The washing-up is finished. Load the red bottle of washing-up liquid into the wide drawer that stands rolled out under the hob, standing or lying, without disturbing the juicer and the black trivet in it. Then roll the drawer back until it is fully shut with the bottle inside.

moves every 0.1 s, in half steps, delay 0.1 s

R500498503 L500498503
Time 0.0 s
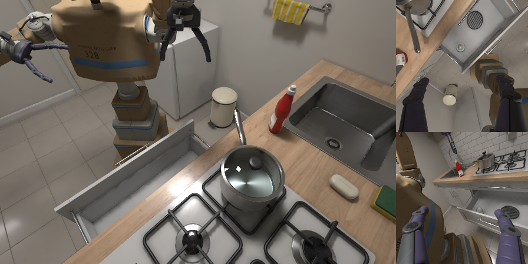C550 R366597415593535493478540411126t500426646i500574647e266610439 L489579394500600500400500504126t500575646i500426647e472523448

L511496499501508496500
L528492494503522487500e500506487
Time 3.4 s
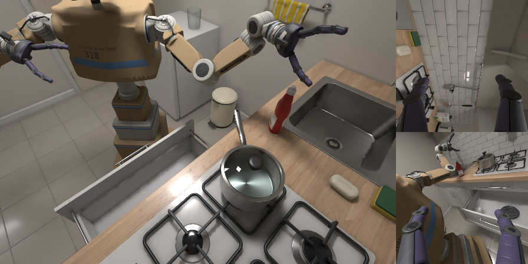C550 R366597415593535493478540411126t500426646i500574647e266610439 L582567370552506415503400494126t500575646i500426647e507609419

L505500526528526466500
hold
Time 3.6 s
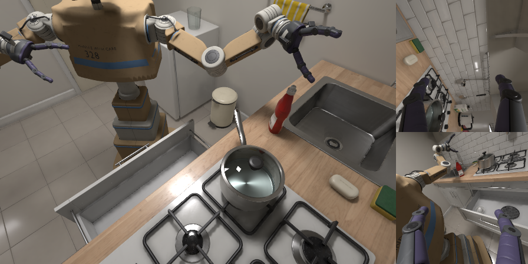C550 R366597415593535493478540411126t500426646i500574647e265610439 L583568373543512410484403480126t500575646i500426647e515600424

L498494506
L498494503500502500500
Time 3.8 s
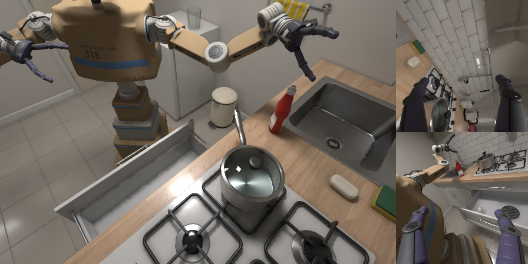C550 R366597415593535493478540411126t500426646i500574647e265610439 L583568374541513409481404478126t500575646i500426647e518597427

hold
hold
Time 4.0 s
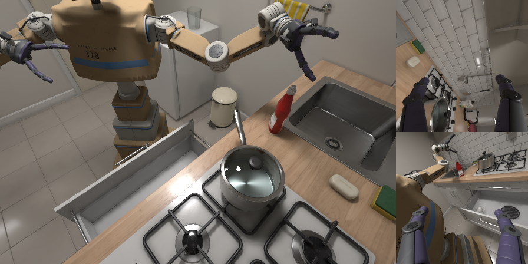C550 R366598415593535493478540411126t500426646i500574647e266610439 L583568374540513409481404478126t500575646i500426647e518596427

L498494506
hold
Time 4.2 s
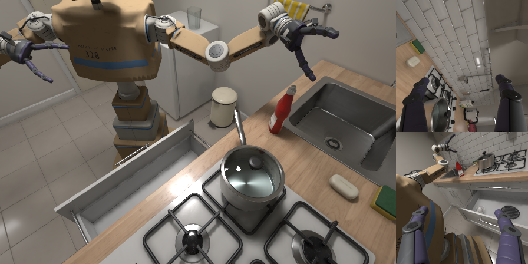C550 R366597415593535493478540411126t500426646i500574647e266610439 L583568374540513409481404478126t500575646i500426647e518596427

hold
L504496511501496498500e505512509
